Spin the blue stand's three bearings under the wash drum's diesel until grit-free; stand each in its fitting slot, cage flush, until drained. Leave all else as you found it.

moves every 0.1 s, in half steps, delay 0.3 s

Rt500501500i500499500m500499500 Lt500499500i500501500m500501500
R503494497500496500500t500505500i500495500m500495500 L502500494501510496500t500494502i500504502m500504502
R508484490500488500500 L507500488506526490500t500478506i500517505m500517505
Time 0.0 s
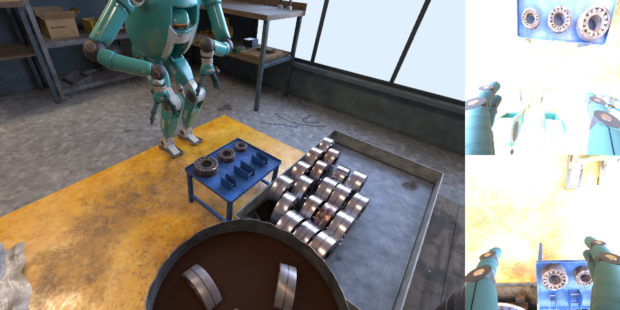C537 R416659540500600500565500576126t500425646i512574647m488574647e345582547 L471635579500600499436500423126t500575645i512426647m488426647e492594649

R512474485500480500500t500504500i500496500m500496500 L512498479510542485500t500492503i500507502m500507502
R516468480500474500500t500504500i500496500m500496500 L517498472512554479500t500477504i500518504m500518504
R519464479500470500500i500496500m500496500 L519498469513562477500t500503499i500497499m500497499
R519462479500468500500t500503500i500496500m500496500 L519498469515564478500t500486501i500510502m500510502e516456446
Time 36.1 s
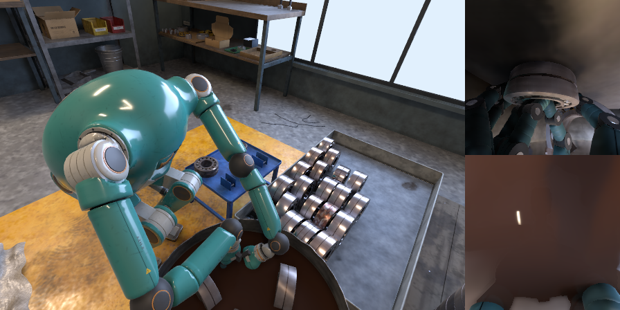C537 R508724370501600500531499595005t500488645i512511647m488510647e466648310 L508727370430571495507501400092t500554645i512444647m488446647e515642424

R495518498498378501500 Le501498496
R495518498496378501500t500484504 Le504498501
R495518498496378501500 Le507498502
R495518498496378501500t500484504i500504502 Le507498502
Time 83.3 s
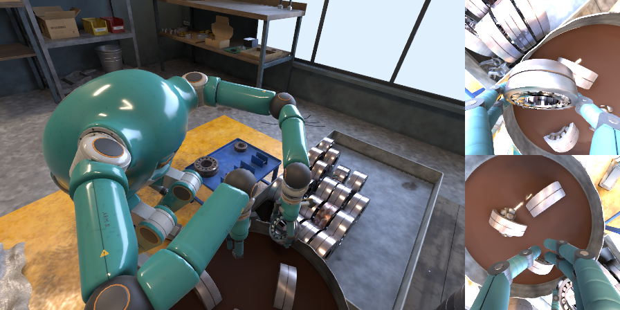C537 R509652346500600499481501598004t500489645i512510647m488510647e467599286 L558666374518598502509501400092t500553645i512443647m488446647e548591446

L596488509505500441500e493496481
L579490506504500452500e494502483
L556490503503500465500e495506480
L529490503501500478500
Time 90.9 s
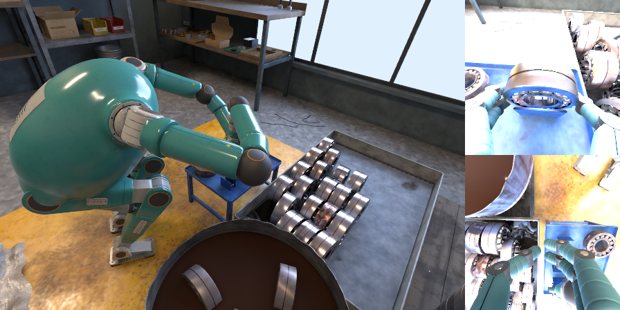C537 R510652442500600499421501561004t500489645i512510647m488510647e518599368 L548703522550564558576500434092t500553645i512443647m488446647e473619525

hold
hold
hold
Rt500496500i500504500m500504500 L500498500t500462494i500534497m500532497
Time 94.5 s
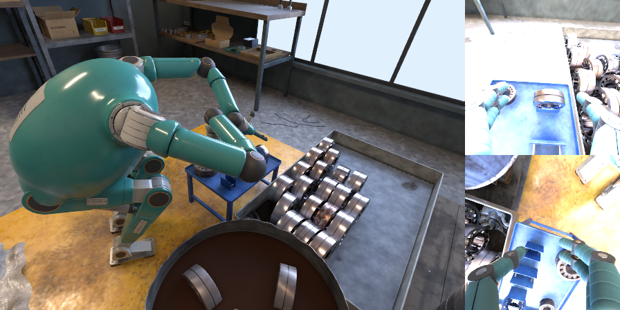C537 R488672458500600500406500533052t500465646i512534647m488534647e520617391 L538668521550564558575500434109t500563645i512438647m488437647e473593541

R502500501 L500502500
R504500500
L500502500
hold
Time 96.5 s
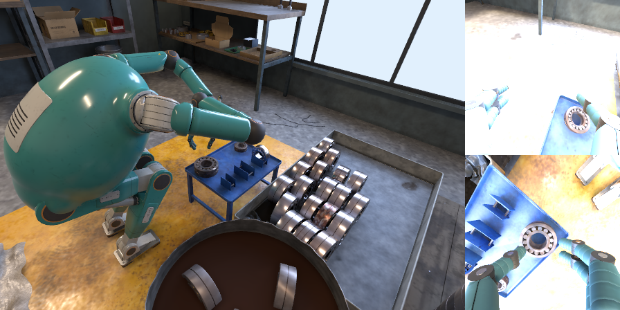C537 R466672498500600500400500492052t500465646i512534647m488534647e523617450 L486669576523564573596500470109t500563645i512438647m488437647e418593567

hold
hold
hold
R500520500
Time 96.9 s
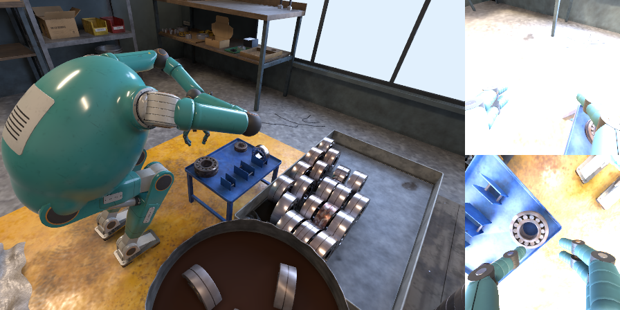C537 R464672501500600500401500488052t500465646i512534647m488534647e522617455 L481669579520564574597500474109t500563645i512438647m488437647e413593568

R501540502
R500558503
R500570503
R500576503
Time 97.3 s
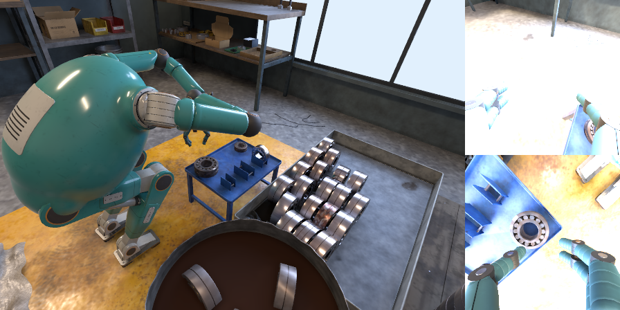C537 R464675501500600500401500488052t500465646i512534647m488534647e522619454 L481669579520564574597500474109t500563645i512438647m488437647e413593568

R500572503
R501558502500502500500
R500542500
R500522500
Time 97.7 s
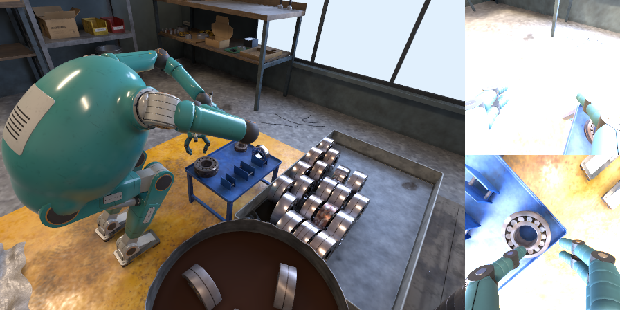C537 R464690502500600500401500488052t500465646i512534647m488534647e519627452 L481669579520564574597500474109t500563645i512438647m488437647e413593568

hold
R500500500
hold
R500502500
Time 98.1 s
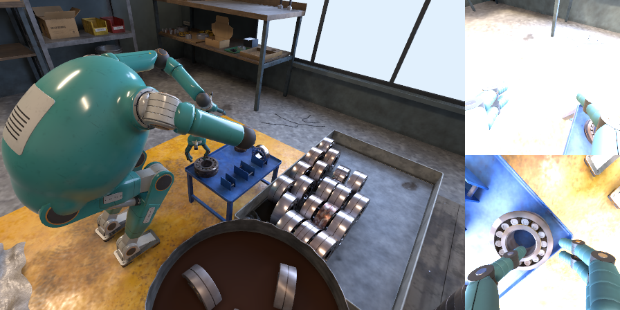C537 R464698502500600500401500489052t500465646i512534647m488534647e518630451 L481669579520564574597500474109t500563645i512438647m488437647e413593568

R497514500501500502500t500510498i500493499m500493499
R494528500t500503500i500497500m500497500
R496538501t500514497i500489498m500489498
R497542500t500497501i500501501m500501501
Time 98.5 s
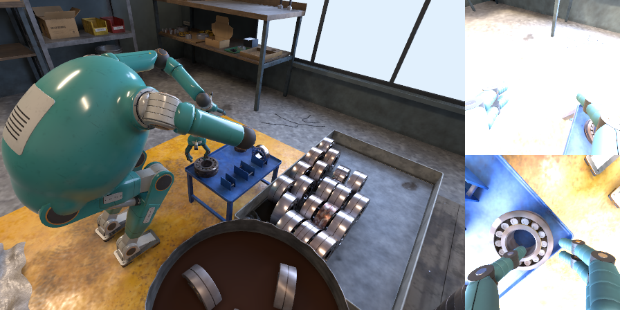C537 R464699502500600500401500489049t500467645i512533646m488533646e517630451 L481669579520564574597500474109t500563645i512438647m488437647e413593568

R497540500
R500538500
R501530502i500502500m500502500
R500522500t500499500
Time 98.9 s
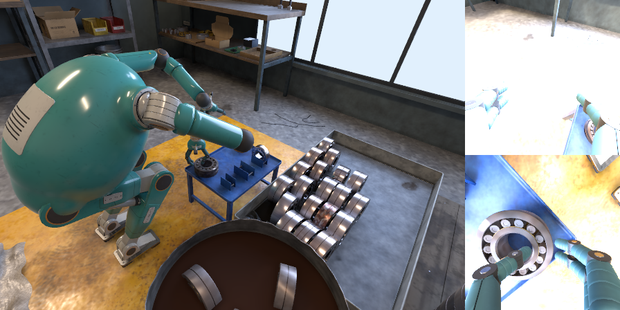C537 R463708502500600500401500489041t500471645i512529647m488529647e515635450 L481669579520564574597500474109t500563645i512438647m488437647e413593568

R500512500
hold
hold
Rt500504500i500496500m500496500
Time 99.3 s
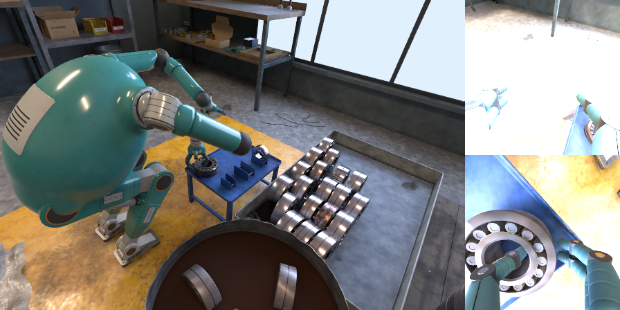C537 R463713502500600500401500489046t500468646i512531647m488531647e514637450 L481669579520564574597500474109t500563645i512438647m488437647e413593568

Rt500505500i500495500m500495500
Rt500505500i500495500m500495500
Rt500505500i500495500m500495500
Rt500505500i500495500m500495500
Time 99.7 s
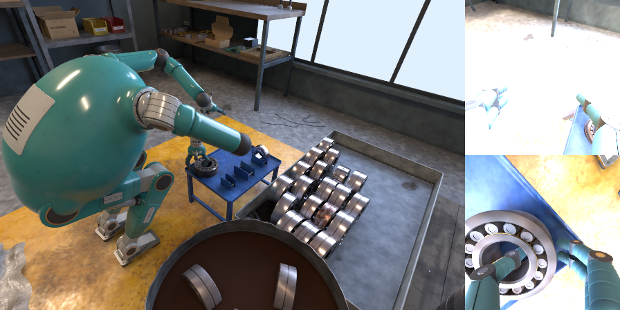C537 R463713502500600500401500489041t500470646i512528647m488528647e514637450 L481669579520564574597500474109t500563645i512438647m488437647e413593568

Rt500505500i500495500m500495500
Rt500502500i500499500m500500499
R500500500t500516494i500488496m500488496
Rt500531485i500476490m500475490
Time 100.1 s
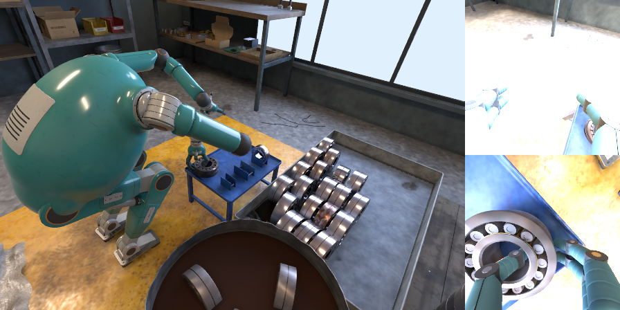C537 R463713502500600500401500489032t500475646i512524647m488524647e514637450 L481669579520564574597500474109t500563645i512438647m488437647e413593568

Rt500541475i500466484m500466485
Rt500539476i500467485
Rm500467485
Rt500539477
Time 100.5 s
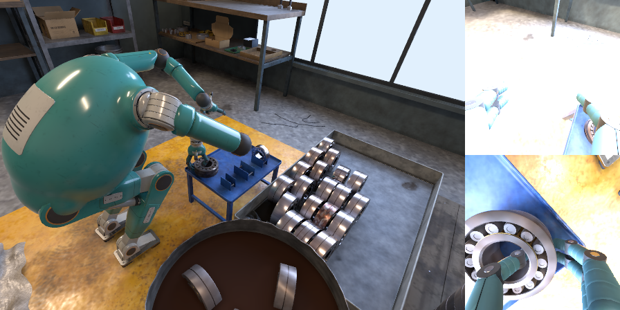C537 R463713502500600500401500489028t500477645i512523646m488523646e514637450 L481669579520564574597500474109t500563645i512438647m488437647e413593568

hold
hold
R502490499499500508500 Lt500509501i500490500m500491500
R503484500497500518500 Lt500512501i500488500m500489500
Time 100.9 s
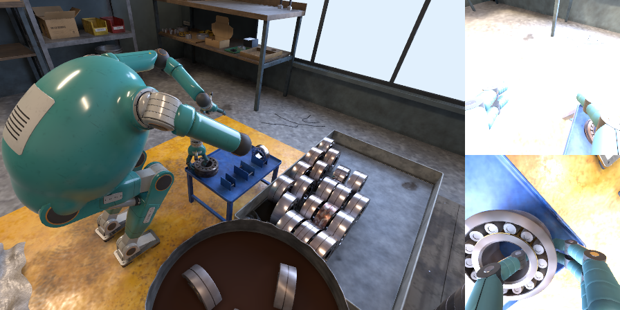C537 R463713502499600500401499488028t500478644i512522646m488523646e514637450 L481669579520564574597500474109t500563645i512438647m488437647e413593568

R506474500495500528500 Lt500510500
R510464502496500535500
R513462502496502538500t500537478i500465483m500465483 Li500499500m500499500
R514454504496502538500
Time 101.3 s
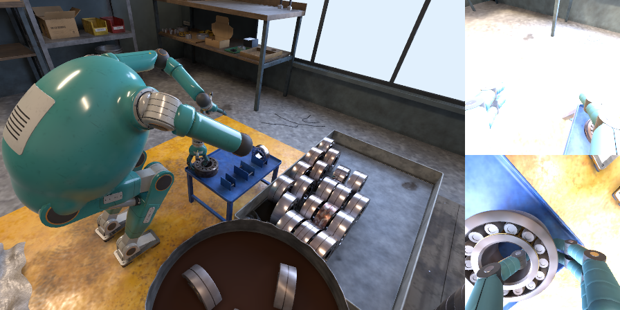C537 R463712502491600499401490488028t500479644i512523647m488523647e516635447 L481669579520564574597500474126t500573646i512428647m488428647e413593568

R517454504496500538500e517476477
R518460503496500538500e513482481
R520464501496500538500e507492483
R521466503495500539500e502498487
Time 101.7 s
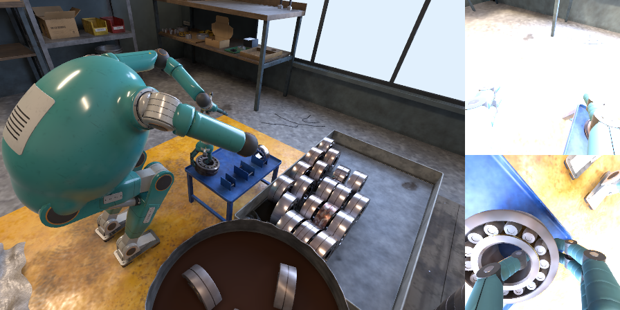C537 R466705502465593496407464489027t500479644i512523647m488523647e521630441 L481669579520564574597500474126t500575645i512426647m488426647e413593568

R524468503495500539500e500502494
R527470503496502538500e497508500
R530474503496500538500e494512505
R530474503496500538500e491514514
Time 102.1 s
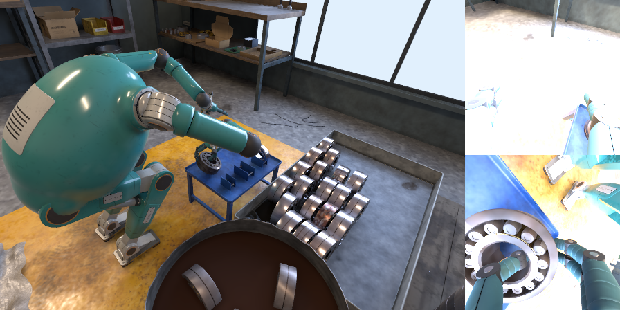C537 R471698503438578492423437491027t500479644i512523647m488523647e521629438 L481669579520564574597500474126t500575645i512426647m488426647e413593568

R530470503495500537500e489514518
R527462503495500537500e492510521
R518442503496500535500i500468483m500468484e498500515
R508418503498500531500t500542477i500471485m500471486e505490506
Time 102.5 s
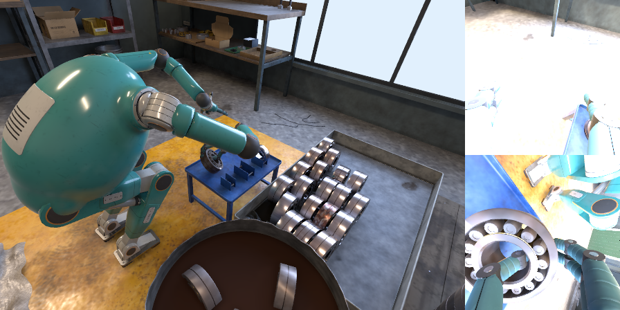C537 R476694504421560491440420493027t500478644i512522647m488522647e519632440 L481669579520564574597500474126t500575645i512426647m488426647e413593568

R500394503498498528500t500547474m500476488e510482499
R505376506498500525500i500479490m500479490e516470494
R504368505497500524500e517468493
R501376502499500523500e516472491 L499500498497500500500
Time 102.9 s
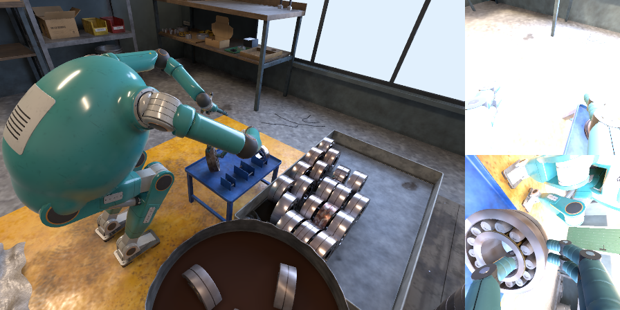C537 R479680504408537489464407496028t500467647i512512642m488512643e519632441 L481669579520564574597500474126t500575645i512426647m488426647e413593568

R498396504500500518500e513478494 L498498494493500501500
R494420508499500514500e508484501 L496496493487500503500
R492442512499502511500e505490506 L495496491478500506500
R489462515e502494509 L495496488471500507500
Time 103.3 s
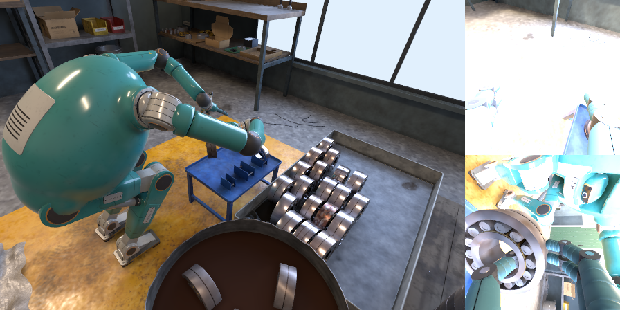C537 R480658504403522489478402498027t500467647i512512643m488512643e522627439 L481669579520566573597500474126t500575645i512426647m488426647e413593569

R488476516e499496511 L492496485467500508500
R486480518e498498513 L494496484465500509500
R486482518501502502500e498498513 L494496484465498509500
R486482518e499498511 L493496483465498509500
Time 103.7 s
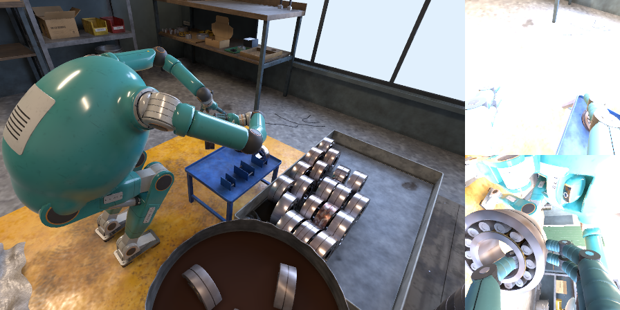C537 R478650507402517489484401499027t500467647i512512643m488512643e522627441 L479669576515580557597500474126t500575645i512426647m488426647e409591572

R488482516501502502500e499498511 L492496485463500509500
R488482516e499498511 L494498484463500509500
R486482518500502500500e498496513 L494498484465500509500
R486482518e498498513 L492498485465500509500
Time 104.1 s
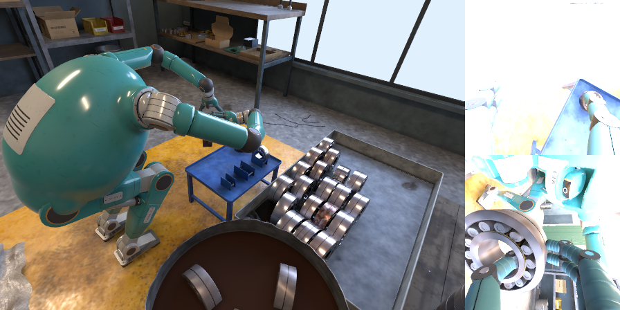C537 R475650510402516490484401498027t500467647i512511643m488512643e521627444 L478669573510592537597500475126t500575645i512426647m488426647e405590574

R488482516501502502500e498498513 L492496485464500508500
R488484516e499498511 L491498484464498508500
R488482516500502500500e498496513 L494498484465498509500
R486482518500502500500e498496513 L494498484465500509500
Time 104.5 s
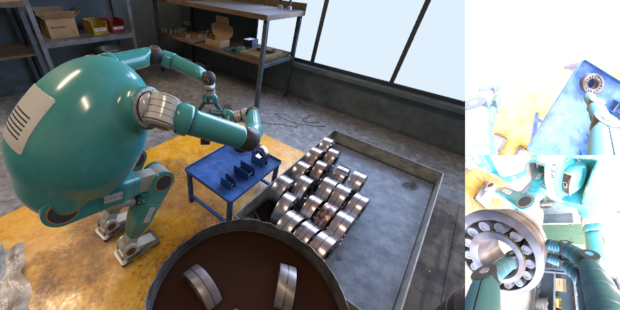C537 R472649514402516491484401499027t500467647i512511643m488511643e520628446 L476669568502600507597500475126t500575645i512426647m488426647e403593575

R489480518e498496513 L494498484465500509500
R489482518501502502500e498498513 L494498484464500508500
R488482516e498496513 L494500484464500508500
R486480518500502500500e498496513 L494498484465500509500
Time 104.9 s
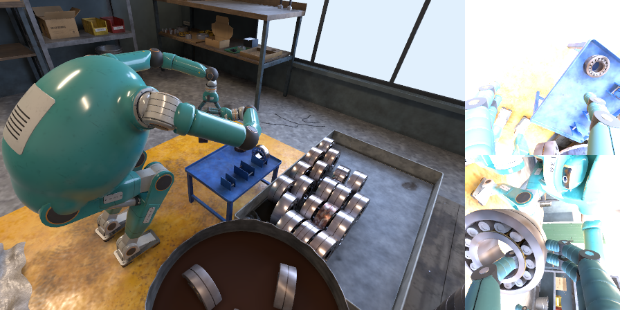C537 R469649518402517492483401499027t500467647i512511642m488511643e519628449 L475669564495598481597500475126t500575645i512426647m488426647e404597574

R486480518e498496513 L492500485465500509500
R488480516501502502500e498496513 L492500485465500509500
R488480516e498496513 L494500484465500509500
R488480516501502502500e498496513 L494500484467500508500
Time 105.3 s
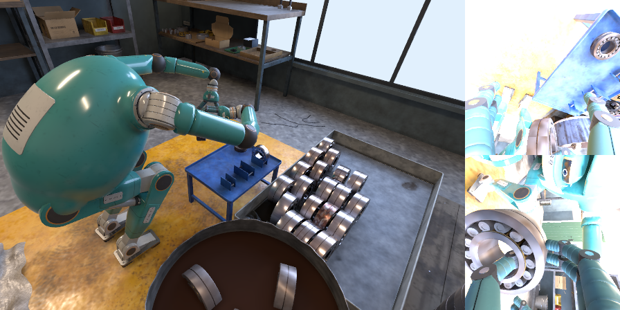C537 R466648521402517493483401500027t500467647i512511642m488511643e518629452 L474668561490590458597500475126t500575645i512426647m488426647e408603571

R491482514e498496510 L494502487473500508500
R494482508e499496508 L495500491481500506500
R497482505e501494504 L498498494491500502500
Re503494503
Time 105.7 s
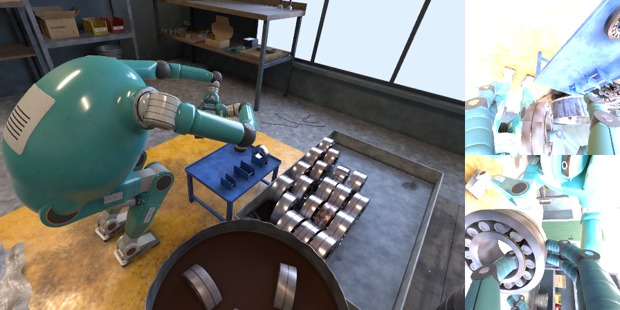C537 R464648525402516494484401499027t500467647i512511642m488511643e517629454 L472669557484575436597500476126t500575645i512426647m488426647e416609563

hold
hold
hold
hold
